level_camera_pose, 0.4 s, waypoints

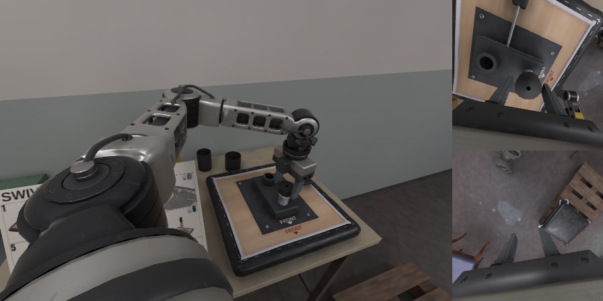R 472 330 -321, 0 100 0, 47 0 88, 44. L 183 385 390, 0 100 0, 44 0 -90, 60. Base. Head 58 33. Camera 1277, 0 54 84, 100 0 0
R618583170500600500547500588044 L546596348500600500544500410060 B500500500 E500500

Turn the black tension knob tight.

L546596348500600500598500478060 E499500
